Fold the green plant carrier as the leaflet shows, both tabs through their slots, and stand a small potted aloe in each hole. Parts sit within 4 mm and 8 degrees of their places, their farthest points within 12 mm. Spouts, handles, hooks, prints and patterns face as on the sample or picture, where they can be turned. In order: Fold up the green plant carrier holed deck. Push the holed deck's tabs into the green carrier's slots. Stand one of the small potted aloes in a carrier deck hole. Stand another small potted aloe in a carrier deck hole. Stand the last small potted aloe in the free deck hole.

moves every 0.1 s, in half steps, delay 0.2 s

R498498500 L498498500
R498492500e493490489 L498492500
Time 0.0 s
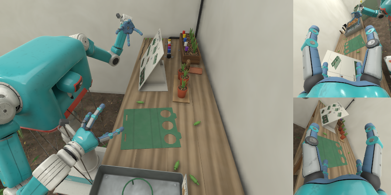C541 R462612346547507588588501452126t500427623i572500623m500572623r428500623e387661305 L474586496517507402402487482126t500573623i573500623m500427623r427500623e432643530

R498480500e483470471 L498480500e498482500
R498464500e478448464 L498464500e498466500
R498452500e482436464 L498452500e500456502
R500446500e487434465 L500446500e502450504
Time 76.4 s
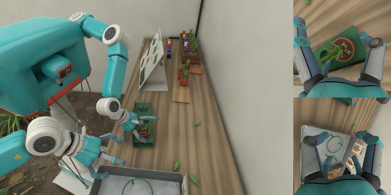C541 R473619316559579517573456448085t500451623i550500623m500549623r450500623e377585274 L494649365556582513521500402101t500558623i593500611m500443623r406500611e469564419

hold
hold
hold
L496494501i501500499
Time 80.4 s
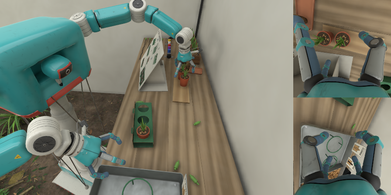C541 R473619316559579517573456448085t500451623i550500623m500549623r450500623e377585274 L557629467517597518573500432102t500558623i595500610m500442623r404500608e488553493

L498508501t500492500m500508500
L499522503502500499500t500488500m500512500
L502538506m500512500
L505546507t500493500m500512500
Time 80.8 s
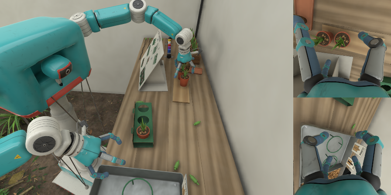C541 R473619316559579517573456448085t500451623i550500623m500549623r450500623e377585274 L557631467518597518573500432095t500554623i595500610m500446623r404500608e488554493

L508550510t500496500m500512500
L508546510t500497500m500512500
L505538509t500495500m500511500
L502528506t500489500m500505500
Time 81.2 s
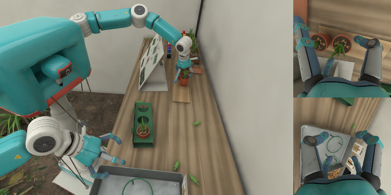C541 R473619316559579517573456448085t500451623i550500623m500549623r450500623e377585274 L558642469517597519573500432071t500545623i595500610m500460623r404500608e490560491

L502514506t500488500m500504500
L501504504t500497500i501500499m500507499r501500501
Lt500495498i499500501m500515496r503500503
L498500501t500490497i496500503m500523492r505500504
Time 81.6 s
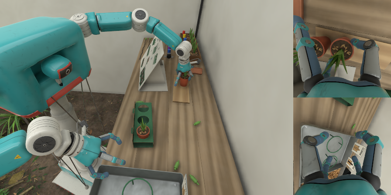C541 R473619316559579517573456448085t500451623i550500623m500549623r450500623e377585274 L559647470518597519573500432056t500535623i595500610m500466624r404500608e490565490

Lt500487496i494500505r506500505
Lt500485496i494500505m500521493r505500504
Li495500504m500520493r505500504
Li496500503r505500504
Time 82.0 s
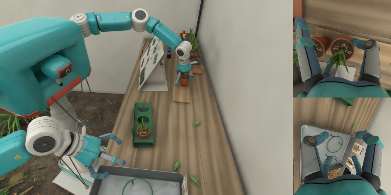C541 R473619316559579517573456448085t500451623i550500623m500549623r450500623e377585274 L559647470518597519573500432054t500537623i591500613m500470623r409500613e490565490

Li497500502r506500504
hold
hold
L498494501i498500501r503500502
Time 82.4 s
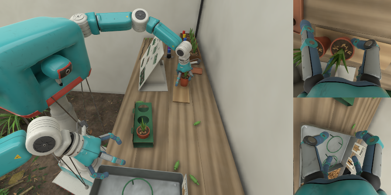C541 R473619316559579517573456448085t500451623i550500623m500549623r450500623e377585274 L559647470518597519573500432053t500537623i586500617m500470623r415500617e490565490

L497488499
L498478494500502500500i497500502r503500502
L495468487500506500500i497500502r501500500
L491458474500512500500
L487454462500516500500i499500500
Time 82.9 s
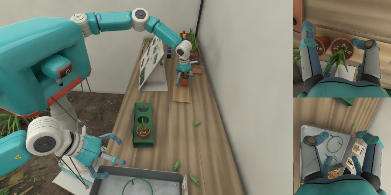C541 R473619316559579517573456448085t500451623i550500623m500549623r450500623e377585274 L559646470518597519572500431053t500537623i583500618m500470623r418500619e490564490

L484454448500520500500r502500501
L482460436500524500500r504500502
L480470424500526500500i498500501
L475480418500528500500i496500502
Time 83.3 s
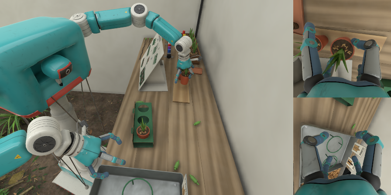C541 R473619316559579517573456448085t500451623i550500623m500549623r450500623e377585274 L557637462520597517564501423053t500537623i581500620m500470623r419500619e490558490

L470488415500528500500
L464494415500530500500r502500501e503488465
L454496418500530500500e500482468
L443496422499530498500i498500501e499484479
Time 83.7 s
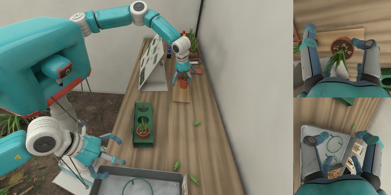C541 R473619316559579517573456448085t500451623i550500623m500549623r450500623e377585274 L552633444522597513547501412053t500537623i578500621m500470623r422500621e490555484

L433496430500530500500e497486491
L427494437498530501500e499484485
L424494435498530501500
L425494437500530500500
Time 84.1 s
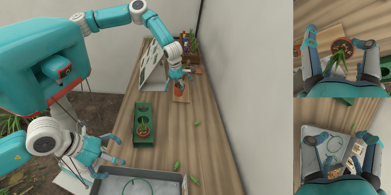C541 R473619316559579517573456448085t500451623i550500623m500549623r450500623e377585274 L543633429525596508528501404053t500537623i577500621m500470623r424500622e490552479

L423494438500530500500
L423494438500530500500
L426496439500528500500
L428498440500528500500
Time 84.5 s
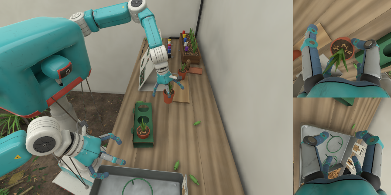C541 R473619316559579517573456448085t500451623i550500623m500549623r450500623e377585274 L525632413526597501502500400053t500537623i576500622m500470623r424500622e490548475

L431500444498528501500
L437502448498526501500
L443506452500522500500e494498460
L447508457500520500500
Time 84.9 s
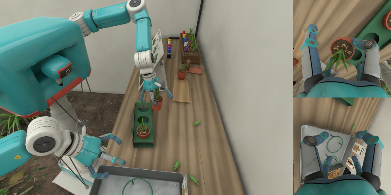C541 R473619316559579517573456448085t500451623i550500623m500549623r450500623e377585274 L509633400526597495481500402053t500537623i576500622m500470623r424500622e489548467

L453508462500518500500
L459506468500516500500
L471504478500512500500
L483500487500508500500
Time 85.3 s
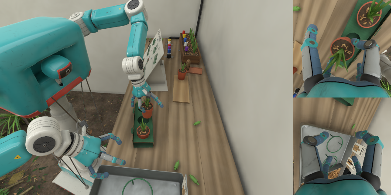C541 R473619316559579517573456448085t500451623i550500623m500549623r450500623e377585274 L498635389524597491466500406053t500537623i576500622m500470623r424500622e488548458

L492498494
hold
L498496501
hold
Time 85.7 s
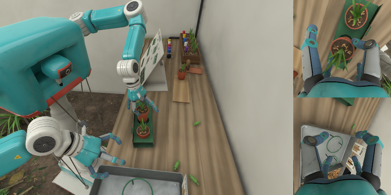C541 R473619316559579517573456448085t500451623i550500623m500549623r450500623e377585274 L494636386524597490460500408053t500537623i576500622m500470623r424500622e487549455

L498498501
L501502502
L503508503
L501520504
L501532504
L499538503
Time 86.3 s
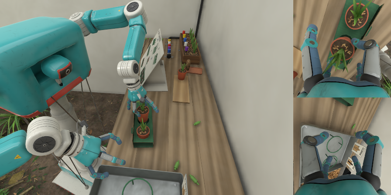C541 R473619316559579517573456448085t500451623i550500623m500549623r450500623e377585274 L494637386524597490460500408053t500537623i576500622m500470623r424500622e488550455

L498534501
L498526501
L499518503
L499512503
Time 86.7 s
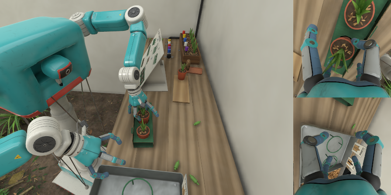C541 R473619316559579517573456448085t500451623i550500623m500549623r450500623e377585274 L494645386524597490460500408053t500537623i576500622m500470623r424500622e488555454

L498508501
hold
hold
hold
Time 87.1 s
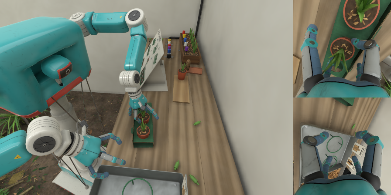C541 R473619316559579517573456448085t500451623i550500623m500549623r450500623e377585274 L494649387524597490460500408053t500537623i576500622m500470623r424500622e488558453

Lt500492498m500510497
Lt500499500m500501500
Lt500502500m500499500
Lt500503500m500498500
Lt500504500m500497500
Lt500508500i506500497m500489500r494500497
Lt500515500i512500493m500481500r488500493
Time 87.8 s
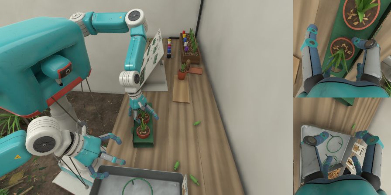C541 R473619316559579517573456448085t500451623i550500623m500549623r450500623e377585274 L494649387524597490460500408058t500539623i576500622m500468623r424500622e488558453

Lt500518500m500477500
Lt500512500i511500493r489500493
Lt500505500i510500492r490500492
Li508500493r492500494
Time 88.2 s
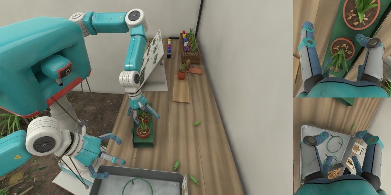C541 R473619316559579517573456448085t500451623i550500623m500549623r450500623e377585274 L494649386524597490460500408088t500553623i585500617m500452624r415500617e488558453

hold
Li504500497r497500497
Li502500499
Lr498500498
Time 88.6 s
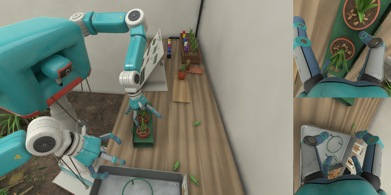C541 R473619316559579517573456448085t500451623i550500623m500549623r450500623e377585274 L494649386524597490460500408102t500558623i594500610m500443623r406500611e488558453

Lr498500498
Lr498500498
Lr498500498
L498494501
L496486501r498500498
L492474503
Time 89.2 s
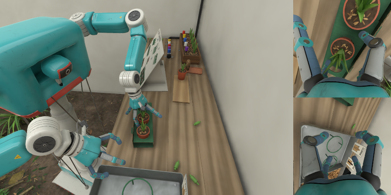C541 R473619316559579517573456448085t500451623i550500623m500549623r450500623e377585274 L494649386524597490460500408102t500558623i596500609m500443623r408500612e488558453

L491464505r496500496
L489454506
L490442508e496458512
L498440513500498500500
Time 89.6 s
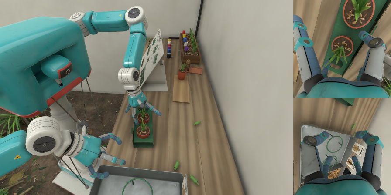C541 R473619316559579517573456448085t500451623i550500623m500549623r450500623e377585274 L493644387524597490460500408102t500558623i596500609m500443623r409500613e488555454

L512444521500494500500
L531458534500490500500
L553472547500486500500
L569482556500482500500
